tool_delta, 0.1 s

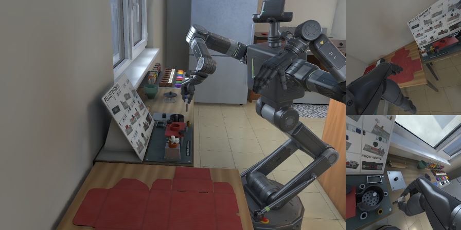R 83 491 1479, 0 100 0, -67 0 74, 3, tips 15 34 124, 16 60 125, 7 45 62, -10 43 56, -22 42 50. L 352 296 1053, 0 100 0, 96 0 28, 96, tips 15 12 123, 21 -106 124, 4 -106 125, -13 -107 122, -28 -104 102. Base. Camera 630, 1 36 93, 100 -2 0

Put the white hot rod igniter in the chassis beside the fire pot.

R517469515500500500497t501512496i502488496m500500501r500500500l500500500 L500500500 B500500500
